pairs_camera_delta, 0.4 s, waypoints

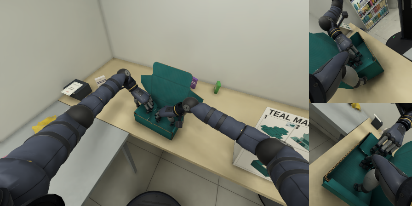R 57 113 735, 0 65 76, -92 -31 26, 59, tips 11 9 123, 20 83 125, 4 82 125, -13 83 121, -27 85 109. L -64 39 750, 8 70 71, -84 -33 42, 45, tips 15 -19 124, 21 -77 125, 4 -81 125, -12 -75 122, -27 -77 109. Base. Head 6 49. Camera 644, 0 -66 -75

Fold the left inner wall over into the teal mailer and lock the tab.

R: position x=+3 y=+19 z=+14 rotation rx=-1.0 ry=-0.1 rz=-0.2 grip=-3 thumb thumb_x=+4 thumb_y=+2 thumb_z=+1 index index_x=+1 index_y=-1 index_z=+1 middle middle_x=+0 middle_y=+0 middle_z=+1 ring ring_x=+0 ring_y=+0 ring_z=+0 little little_x=+0 little_y=+0 little_z=+0 | L: position x=+0 y=+18 z=+23 rotation rx=+2.6 ry=-3.4 rz=+3.0 grip=-21 thumb thumb_x=+0 thumb_y=-8 thumb_z=-1 index index_x=+0 index_y=+6 index_z=+0 middle middle_x=+0 middle_y=+7 middle_z=-1 ring ring_x=+0 ring_y=+2 ring_z=+0 little little_x=+0 little_y=+4 little_z=+0 | head pan=-0.1 tilt=-0.2
